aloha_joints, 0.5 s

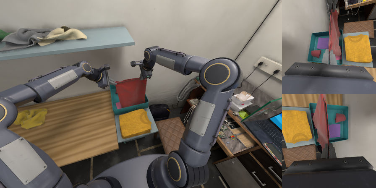R joints 7 29 21 79 -28 57 107, 594 -183 1123, 36 16 -92, 93 0 36, 3. L joints 3 39 31 78 -12 46 -76, 595 3 1121, 29 -57 -76, -93 0 -36, 2. Torso joints 557. Base. Camera 50 -22 1571, 65 -19 -73, -28 -96 0
[0.059, 0.682, 0.537, 1.356, -0.213, 0.798, -1.318, 0.02, 0.115, 0.498, 0.374, 1.377, -0.493, 1.001, 1.871, 0.02, 0.557, 0.000, 0.000, 0.000]

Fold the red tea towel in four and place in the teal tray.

[0.059, 0.681, 0.537, 1.356, -0.214, 0.799, -1.318, 0.02, 0.115, 0.498, 0.373, 1.377, -0.494, 1.001, 1.872, 0.00, 0.557, 0.000, 0.000, 0.000]
